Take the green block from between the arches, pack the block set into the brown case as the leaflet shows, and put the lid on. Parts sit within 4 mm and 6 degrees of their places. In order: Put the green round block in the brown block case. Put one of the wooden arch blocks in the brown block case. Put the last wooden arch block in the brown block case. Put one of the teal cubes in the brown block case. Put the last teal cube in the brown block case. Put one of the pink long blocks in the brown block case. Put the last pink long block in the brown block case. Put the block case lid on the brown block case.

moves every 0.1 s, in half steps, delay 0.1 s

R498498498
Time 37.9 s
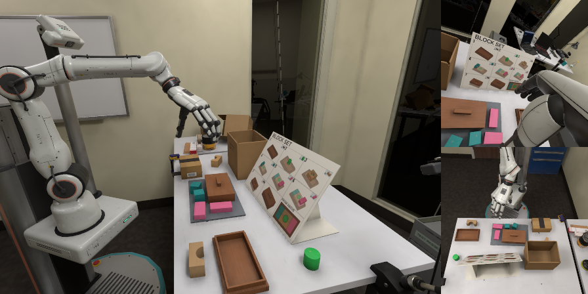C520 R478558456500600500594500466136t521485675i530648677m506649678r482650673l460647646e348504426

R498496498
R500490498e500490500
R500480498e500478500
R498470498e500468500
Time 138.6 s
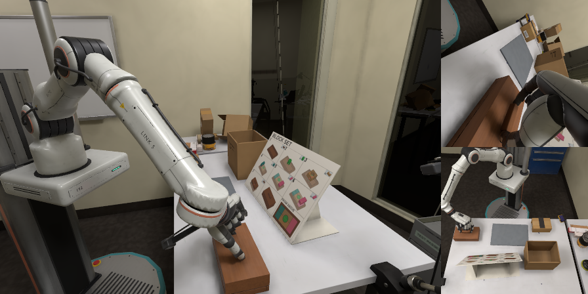C520 R509618376545589507482502598042t521524677i521609678m509564589r485561580l469560573e424492385

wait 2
R498500502t500510499i501490499
Rt501500500i500500501
Rt500499500i500501500
Rt500499500i500502500
Rt500498500i500502500
Rt500498500i500503500
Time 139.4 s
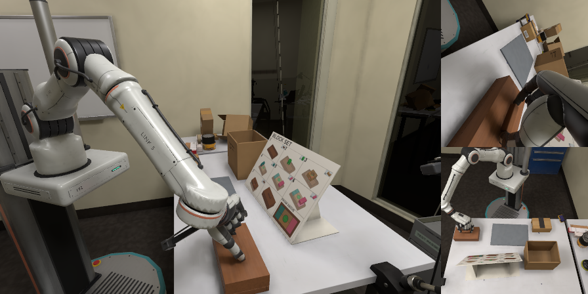C520 R508618376545589507482502598045t521521677i520611678m509564589r485561580l469560573e424493385

Rt500493500i500507500m500498506r500499502l501497503
Rt500495500i501508500m500497510r500497509l500498504
Rt500497500i501508500m500497511r500499507l501497508
Ri502505500m500500509r500499504l501499504
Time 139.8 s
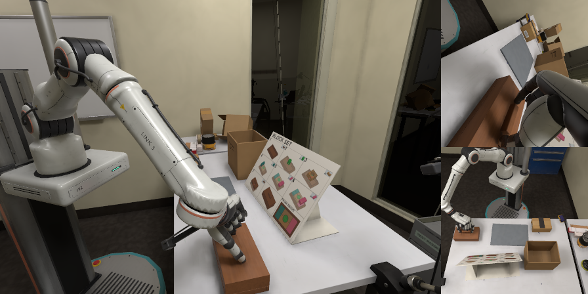C520 R509618376545589507482502598052t521516677i520617678m509562596r485558585l469558576e424493385

R498486500m500501506r500500503
R498460500m500501504r500500503l500500502
R490434502i500497500r500500503
R474420509i499496500m500500501r500500503l500500502
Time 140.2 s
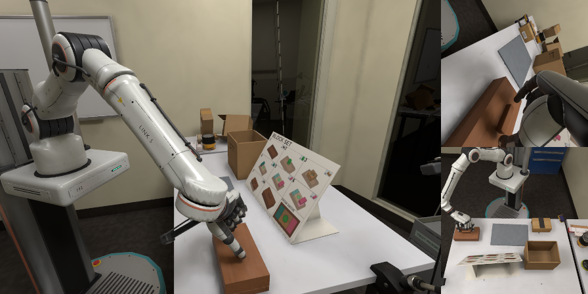C520 R508614376545589507482502598054t521516677i522621678m509562604r486558589l469557580e423490386

R459418516m500500501r500500503l501500502
R453422518l501500502
R453432518i500499500r500499502l501500502
R459442516l501499502
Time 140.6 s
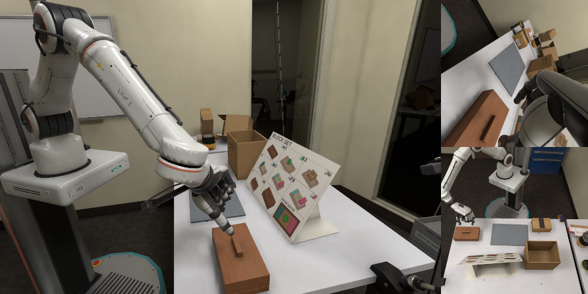C520 R500595379546589506482503598053t521516677i521617678m509562605r486558593l469556583e414475391

R466454513
R472464509
R480478507
hold
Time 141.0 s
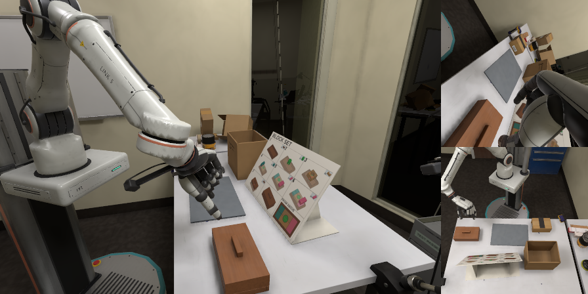C520 R493586382546589506482503598052t521516677i521617678m509562605r486557594l470555585e407466395

hold
hold
hold
hold
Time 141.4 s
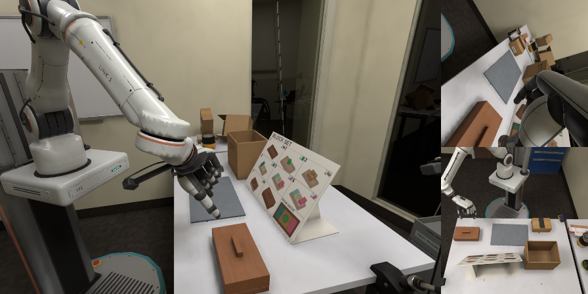C520 R492586382545589507482502598052t521516677i521617678m509562605r486557594l470555585e406466395

hold
R498498500
hold
hold
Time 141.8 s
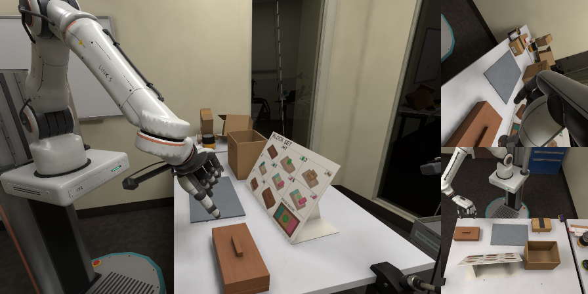C520 R492586382545589507482502598052t521516677i521617678m509562605r486557594l470555585e406466395

hold
hold
hold
hold
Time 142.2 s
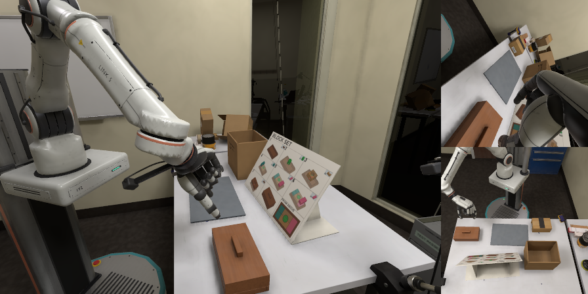C520 R492586382545589507482502598052t521516677i521617678m509562605r486557594l470555585e406466395

done
